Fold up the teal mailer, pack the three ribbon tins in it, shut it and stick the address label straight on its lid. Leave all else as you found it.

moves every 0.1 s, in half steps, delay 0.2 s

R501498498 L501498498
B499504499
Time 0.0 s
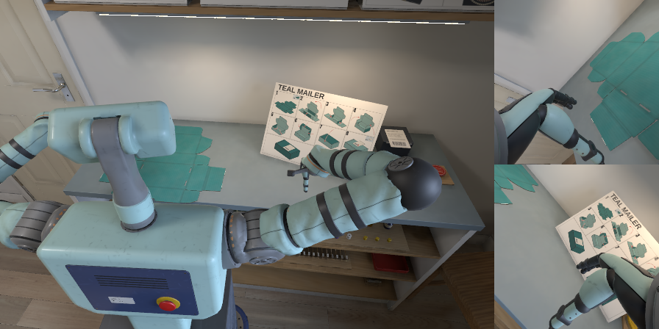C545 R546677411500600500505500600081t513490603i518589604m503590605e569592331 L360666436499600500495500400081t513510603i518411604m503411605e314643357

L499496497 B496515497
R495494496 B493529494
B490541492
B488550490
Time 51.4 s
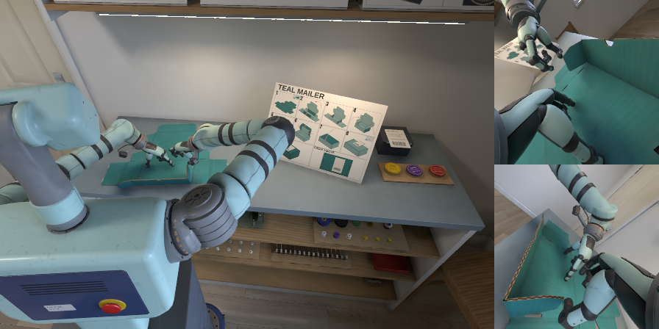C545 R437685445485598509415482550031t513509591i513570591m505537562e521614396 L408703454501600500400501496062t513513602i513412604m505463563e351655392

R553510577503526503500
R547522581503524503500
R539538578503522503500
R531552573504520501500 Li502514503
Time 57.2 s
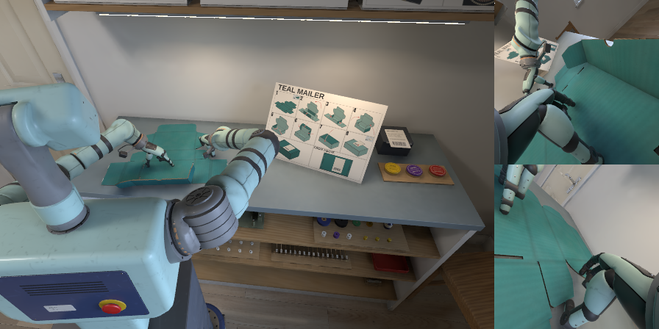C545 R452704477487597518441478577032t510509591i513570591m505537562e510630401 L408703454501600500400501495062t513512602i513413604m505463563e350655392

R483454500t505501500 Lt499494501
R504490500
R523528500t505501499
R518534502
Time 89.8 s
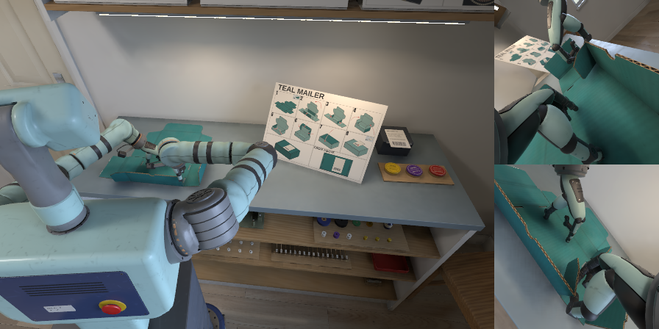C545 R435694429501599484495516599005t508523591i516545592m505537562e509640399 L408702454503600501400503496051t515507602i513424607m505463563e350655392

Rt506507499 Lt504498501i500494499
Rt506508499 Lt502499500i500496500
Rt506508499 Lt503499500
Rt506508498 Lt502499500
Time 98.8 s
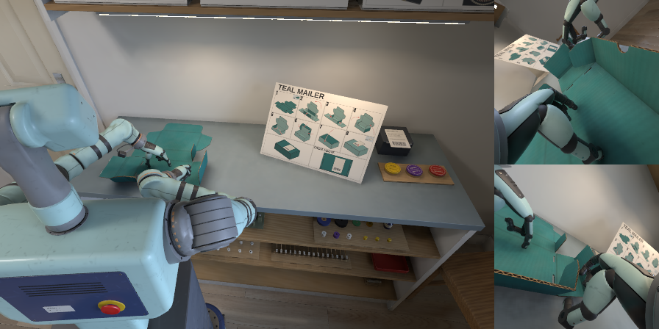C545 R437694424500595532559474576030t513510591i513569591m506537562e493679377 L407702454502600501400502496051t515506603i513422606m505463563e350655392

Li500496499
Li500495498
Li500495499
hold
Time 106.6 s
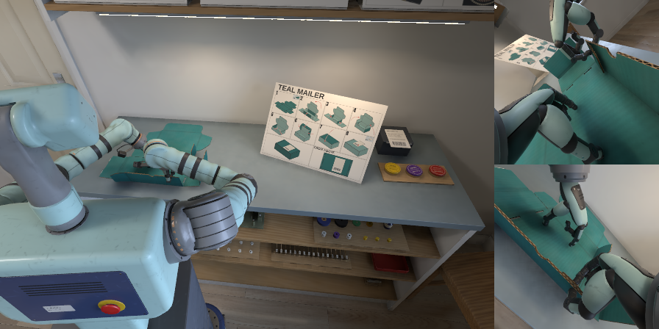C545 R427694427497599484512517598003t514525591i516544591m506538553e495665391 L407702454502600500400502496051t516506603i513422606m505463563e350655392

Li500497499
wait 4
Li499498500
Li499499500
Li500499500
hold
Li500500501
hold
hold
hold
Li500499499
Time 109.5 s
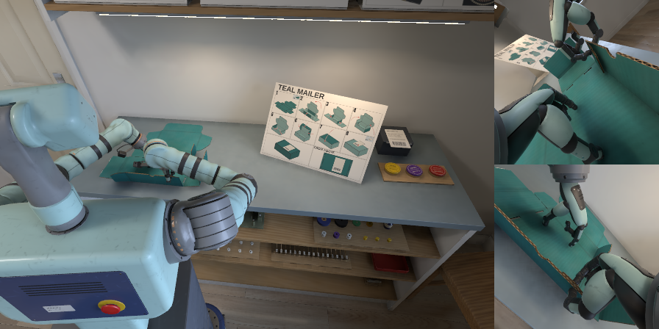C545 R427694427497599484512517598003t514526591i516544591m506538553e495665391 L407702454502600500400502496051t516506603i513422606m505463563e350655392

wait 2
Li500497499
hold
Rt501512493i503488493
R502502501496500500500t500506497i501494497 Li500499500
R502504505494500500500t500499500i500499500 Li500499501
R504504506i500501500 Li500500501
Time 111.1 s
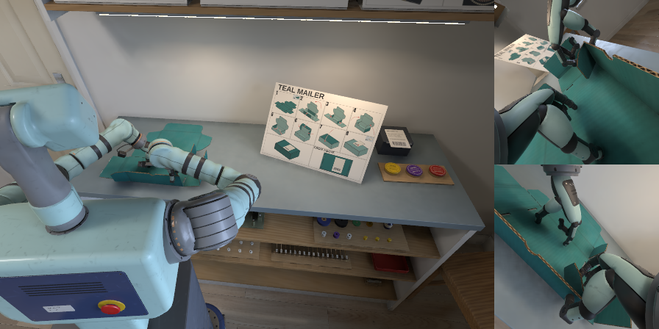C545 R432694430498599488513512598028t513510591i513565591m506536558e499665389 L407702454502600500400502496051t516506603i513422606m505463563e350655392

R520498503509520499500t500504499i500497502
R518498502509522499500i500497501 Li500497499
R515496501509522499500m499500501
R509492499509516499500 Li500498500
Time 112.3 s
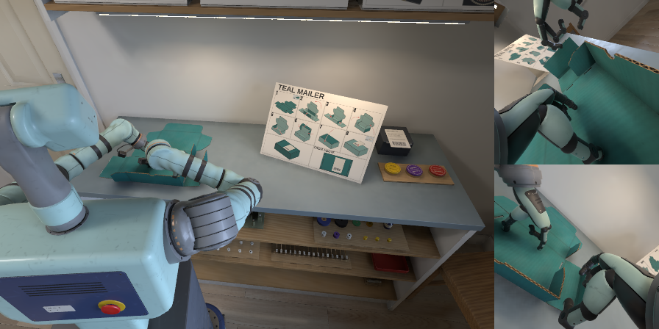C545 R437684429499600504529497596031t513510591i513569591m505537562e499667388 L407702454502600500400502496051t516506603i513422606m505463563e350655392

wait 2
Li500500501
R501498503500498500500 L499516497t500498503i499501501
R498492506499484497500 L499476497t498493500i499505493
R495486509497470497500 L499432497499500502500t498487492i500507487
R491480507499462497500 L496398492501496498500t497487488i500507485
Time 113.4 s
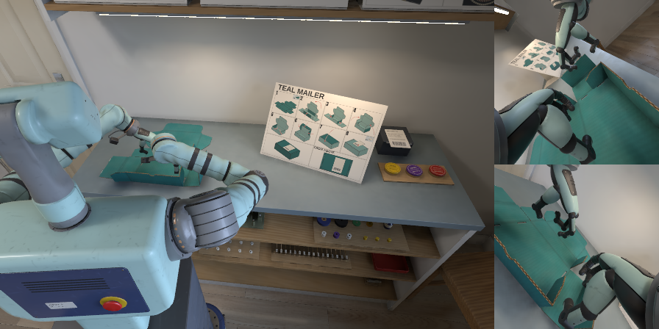C545 R435680432502600502496498600031t513510591i513569591m505537562e504661391 L405681451503600502401503488030t513490594i513431594m505463562e339649392

R491486512500462496500 L468494460503464492500t501490496i502508497m500500499
R491488512499462497500 L467500462502464494500t500501497i500498499m500500501
R491490512501462498500 L467500462502464494500
R491490514501462498500 L470500461502464494500
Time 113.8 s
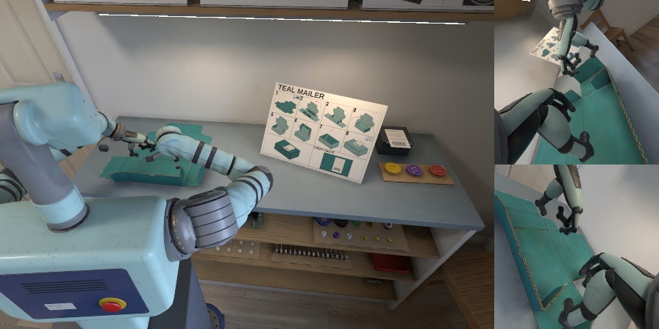C545 R433677435504600502467499595031t513510591i513569591m505537562e507657392 L398679443506600506408507461020t513483592i514438592m505463561e324652383

R492490516501462496500 L470500461502464494500
R492494516503462497500 L470500461502464494500
R491496518503462497500 L470500461501464496500
R491498520503462497500 L470500461501464496500
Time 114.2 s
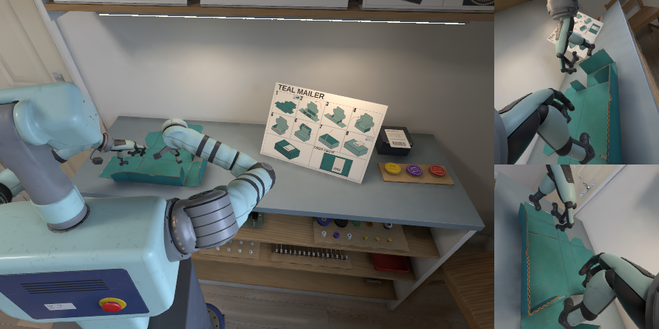C545 R431676438506600505441499581031t513510591i513569591m505537562e508655392 L392679435508599510423513437030t513490591i513431592m505463562e314655373

R491498520504462500500 L469500463502464494500
R489498519504464500500 L469500463502464494500
R491498520503464497500 L473500464501466496500
R491498520503462497500 L483500477501478498500
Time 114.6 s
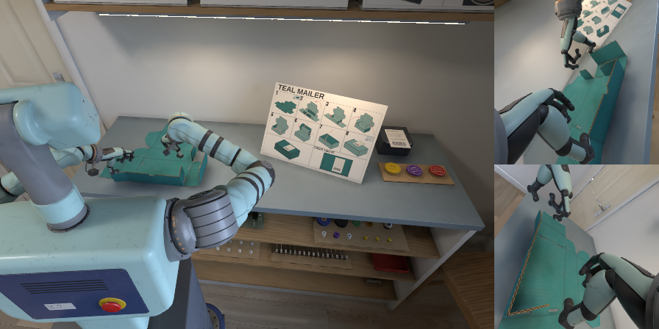C545 R429676443506599509423499564031t513510591i513569591m505537562e508654393 L386680428509599514441516421030t513490591i513431592m505463562e309657366

R491500520505462498500
R491498520505462498500 L501498498
R492498521503462497500
R492498521503462497500
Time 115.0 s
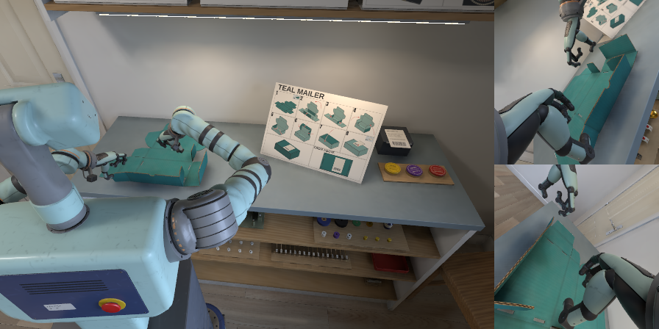C545 R426676448504599514407499536031t513510591i513569591m505537562e504652396 L382680424509598516453518414030t513490591i513431592m505463562e306659360

R491498518505464498500
R495498509504478500500
hold
R501498498500500500500
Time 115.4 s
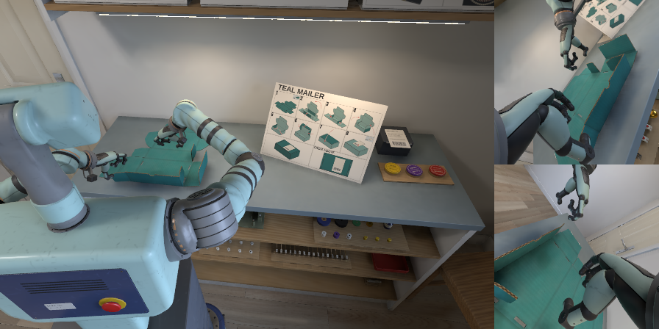C545 R424676452503599517401500513031t513510591i513569591m505537562e500650398 L382680424508598515452518414030t513490591i513431592m505463562e306659360

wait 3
R501496496
L503498499
L505498498
R501498498 L505498498
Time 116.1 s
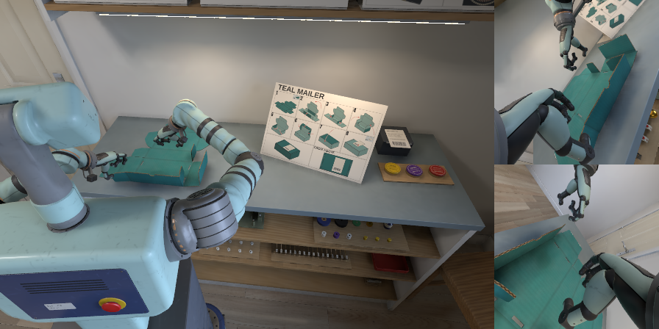C545 R424676452502599517401500512031t513510591i513569591m505537562e500650398 L383680424508598515452518414030t513490591i513431592m505463562e306659360

hold
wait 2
Rt501499502i500502504m500500503
Rt501494509i501508511m500502517
Rt503487512i502515513m499518535
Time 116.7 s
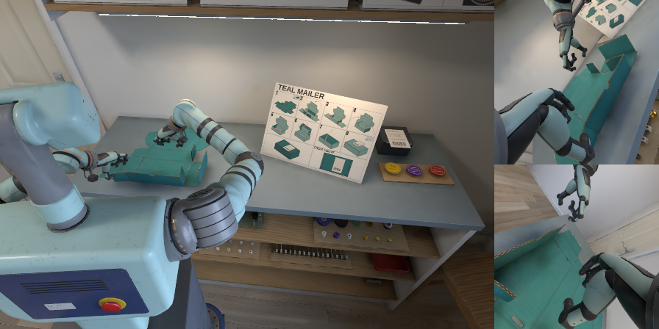C545 R424676453502599517401500512031t513510591i513569592m505537562e500650398 L383680424508598515452518414030t513490591i513431592m505463562e307660361

Rt499482510i504517509m499540540
Rt500485504i505509503m499550527
Rt499492501i504505500m500535510
Rt499497499m500521500
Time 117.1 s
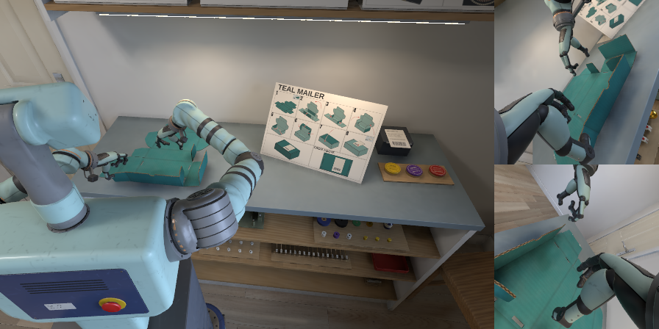C545 R424676453502599517401500512073t514493604i516588604m503569605e500650398 L383680424508598515452518414030t513490591i513431592m505463562e307660361

Rt499499500
hold
hold
hold
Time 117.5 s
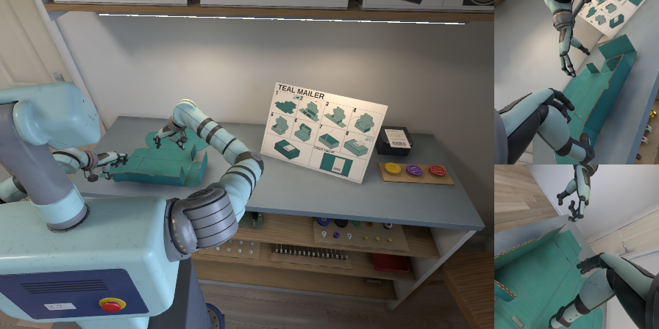C545 R424676453502599517401500512081t513489603i518589604m503589605e500650398 L383680424508598515452518414030t513490591i513431592m505463562e307660361

B501508492
B502523477
B503537463
B504545455
B504547454
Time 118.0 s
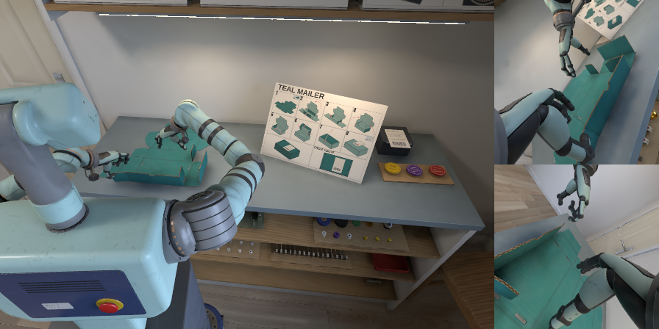C545 R426676452502599517401499516081t513490603i518589604m503589605e498650396 L384680425508599515449517416030t513490591i513431592m505463562e304660364

B503541460
B502527473
B501511489
hold
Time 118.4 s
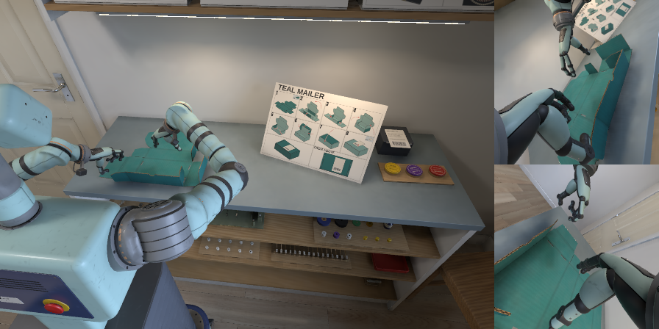C545 R421676452506599516404501528081t513490603i518589604m503589605e488650386 L376680431512598514439518423030t513490591i513431592m505463562e292660381

hold
hold
hold
hold
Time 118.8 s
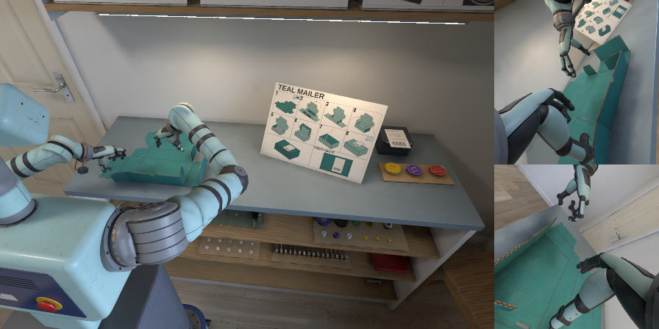C545 R424676452505599516405500530081t513490603i518589604m503589605e487650385 L379680431511598514437517424030t513490591i513431592m505463562e291660383

hold
hold
hold
hold
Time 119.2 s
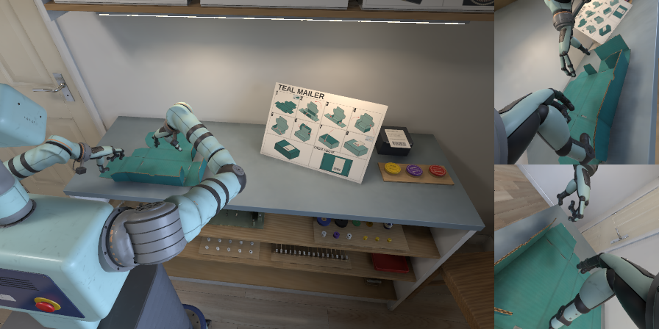C545 R422676452506599516405501530081t513490603i518589604m503589605e487650385 L376680432511598514437518424030t513490591i513431592m505463562e290660383

R499540497 L498520493500498500500
R494582498 L495542490500496500500
R494596498 L495550490500494500500
R497592497502498501500 L499548491500494500500
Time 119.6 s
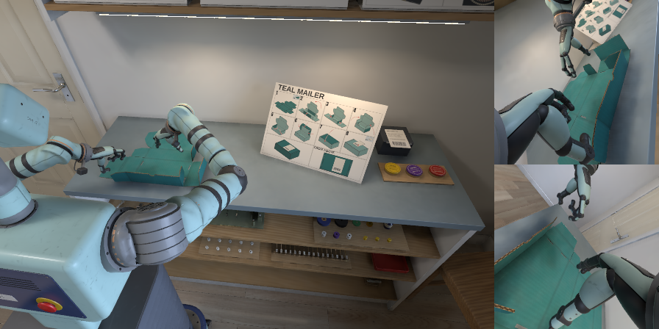C545 R422683452505599516405500530081t513490603i518589604m503590605e485655383 L377683431511598513438517423030t513490591i513431592m505463562e290662380

R501566498 L506542502500492500500
R501538498 L512534515500492500500
R501528496 L508518512
R501524498 L502502507
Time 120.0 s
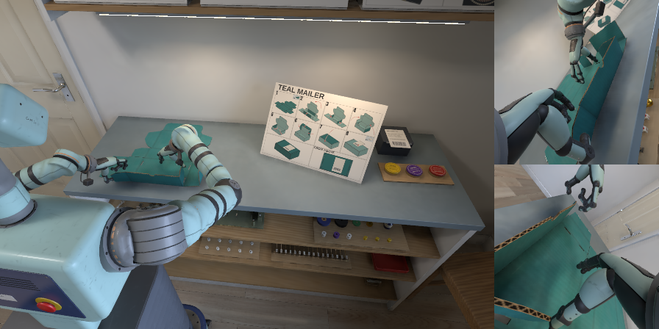C545 R422700452505599516404500529081t513490603i518589604m503590605e482662380 L377694431511599514442517420030t513490591i513431592m505463562e293669377

R501518496 L494494523
Ri500499500 L490492543500502500500
R502516501t502500500m502500501 L501492554500512500500
L516492550500522500500
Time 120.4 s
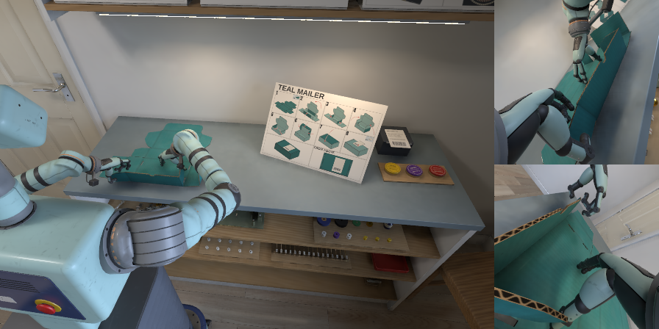C545 R421702452504598518404498529081t511489603i517590604m502590604e482663379 L377695435510598514443517420030t513490591i513431592m505463562e294667379

Rt503501501m502501502 L521492535500522500500
L522492521502520501500
Rt503502501m502501502 L524492515503520499500
L525494513501522498500t499499500
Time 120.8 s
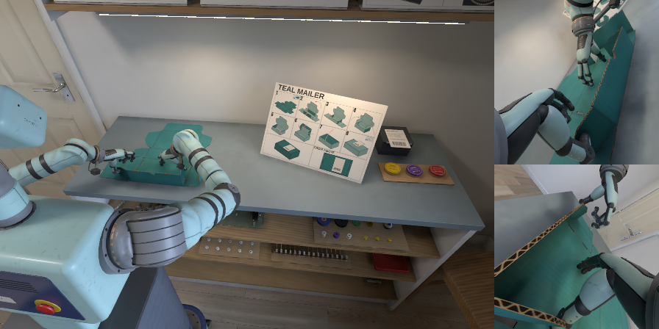C545 R421702452503598518404498529081t512488603i518589604m503589604e482663379 L380694444512599512432517429031t513491591i513431592m505463562e296662386

Rt503502501 L527494508498524499500
L528494504500526500500
Ri500499500m502502502 L529496502500526500500
Rt503502501 L530496500500526500500t500499499
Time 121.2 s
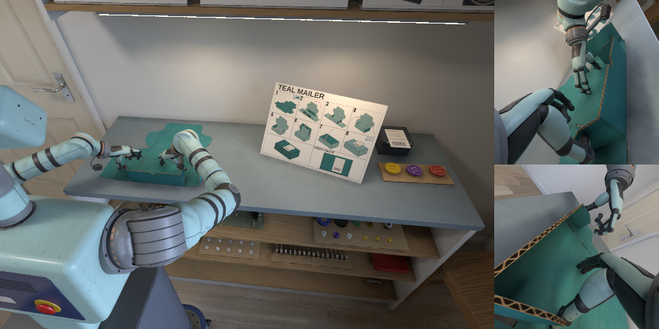C545 R421702452503598518404497529081t512489603i518589604m503589605e482663379 L385693447514598510421517442031t512490591i513431592m505463562e299659391

L527498495500526500500
Rm502502501 L527498491500526500500
Rt503502501 L525498490500526500500
Rt504502501i500501501m503502501 L524498487498526499500t501500500
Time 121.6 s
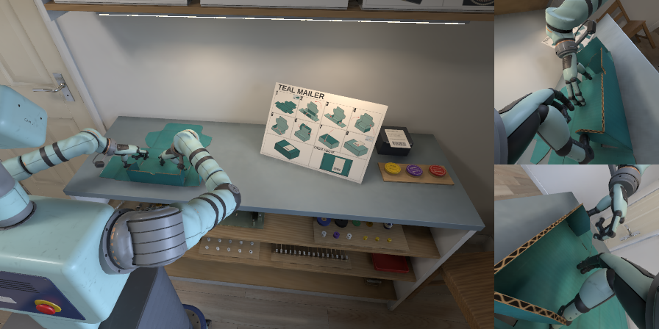C545 R422702452503598518404497529081t512489603i518588604m503589606e482663379 L392693446516598508410517459030t512490591i513431592m505463562e304657395

L529500479498530499500
L530500471500534500500
Rm502502500 L523500466500534500500
L514498467500530500500t501500500
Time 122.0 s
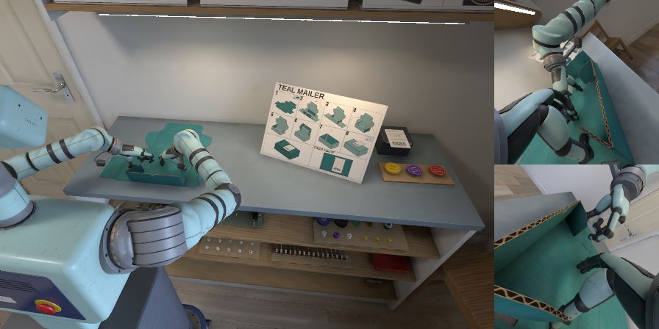C545 R422702452503598518404497529081t513490603i518589604m504590606e482663379 L398693442517598504404517480030t512490591i513431592m505463562e308657398

L508498473500522500500
L504498482
L495498509498490499500
L485498535498472499500
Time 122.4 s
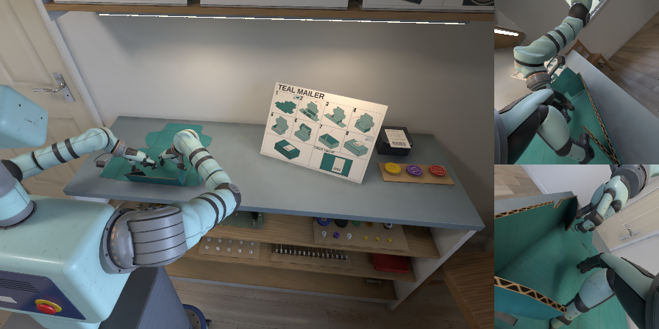C545 R422702452503598518404498529081t513490603i518589604m504590605e482663379 L401693436517599501401517498030t513490591i513431592m505463562e310657399

L475496544500462500500
L466488541500460500500
L459470530500462500500
L454456519500462500500
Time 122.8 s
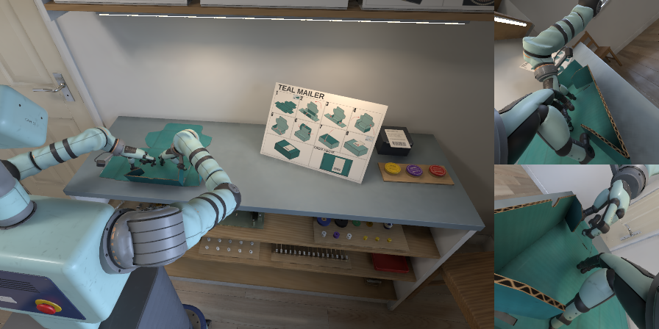C545 R422702452503598518404498529081t513490603i518589604m504590605e482663379 L398693441517599503403517482030t513490591i513431592m505463562e307656398

L459458508500462500500
L468466499500462500500
L477478494503464499500e481506482
Rt503501501i500499500 L481486489503464499500e487516483
